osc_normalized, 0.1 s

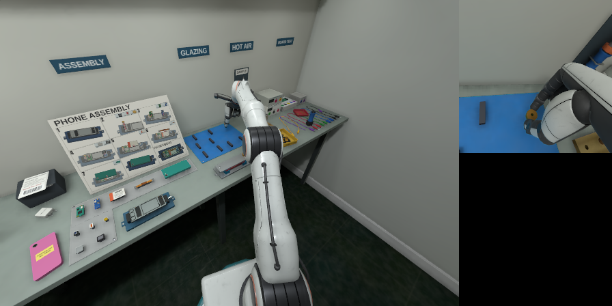R 893 -110 59, 5 20 -98, 96 -28 0, 9, tips 21 45 176, 22 87 178, 9 63 91, -14 59 81, -31 59 73. Camera 24 131 581, 73 -22 -65, -29 -96 0

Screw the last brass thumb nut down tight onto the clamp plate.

[-0.065, 0.022, 0.034, -0.002, -0.001, 0.063, 1.00, 0.000, 0.000, 0.000, 0.000, 0.000, 0.000, 0.000, 0.000, 0.000, 0.000, 0.000, 0.000, 0.000, 0.000, 0.000]
